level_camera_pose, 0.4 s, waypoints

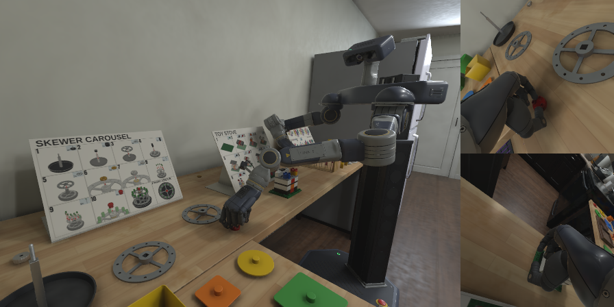R 304 280 1025, 0 100 1, 72 0 -69, 11, tips 17 29 107, 17 66 108, 6 43 74, -10 40 66, -22 39 59. L 25 369 613, 0 100 1, 84 0 55, 7, tips 18 -31 107, 18 -62 108, 7 -43 67, -9 -40 60, -21 -40 54. Base. Camera 373, 1 21 98, 100 -2 0
R576570506500600501572500431011t500500500i500500500m500500500r500500500l500500500 L506592403500600501584500555007t500500500i500500500m500500500r500500500l500500500 B500500500

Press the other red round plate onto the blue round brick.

R576570506500600501572500431010i500499500m500501500 L506589404500600501584500555000t500492497i502509496m500500497r500499497l500500498
